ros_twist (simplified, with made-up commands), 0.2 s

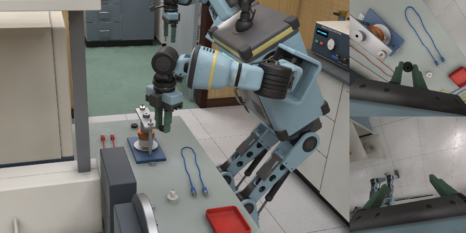R 305 -421 215, 0 0 -100, 0 -100 0, 110. L 567 391 151, 0 0 -100, -48 88 0, 24. Base. Camera 901 1500 716, -29 -86 -42, -95 30 4

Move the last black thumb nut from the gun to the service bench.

right_twist: {linear: {x: 0.000, y: 0.000, z: 0.000}, angular: {x: 0.00, y: 0.00, z: 0.00}}
right_gripper: {position: 0.110}
left_twist: {linear: {x: -0.022, y: 0.085, z: -0.060}, angular: {x: -0.01, y: 0.00, z: -1.94}}
left_gripper: {position: 0.014}
cmd_vel: {linear: {x: 0.000, y: 0.000}, angular: {z: 0.00}}
